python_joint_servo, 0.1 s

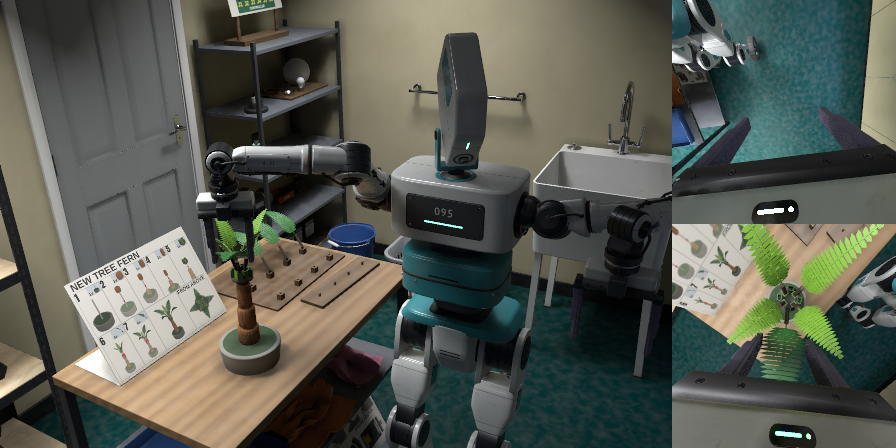R joints 125 -17 105 78 53 94 93, 460 -419 360, -6 -4 -100, -50 87 0, 78. L joints 26 105 -8 119 111 -99 26, 308 429 288, 0 0 -100, 0 100 0, 128. Torso joints 390. Base. Camera 1530 530 1069, -78 -47 -41, -50 86 -4
right.servo_j([2.189, -0.300, 1.835, 1.357, 0.917, 1.642, 1.619])
right.gripper.move(0.078)
left.servo_j([0.446, 1.836, -0.146, 2.072, 1.935, -1.721, 0.452])
left.gripper.move(0.128)
torso.move(0.390)
base.move(0.000, 0.000, 0.000)

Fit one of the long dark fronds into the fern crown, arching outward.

right.servo_j([2.189, -0.300, 1.835, 1.357, 0.917, 1.641, 1.618])
right.gripper.move(0.093)
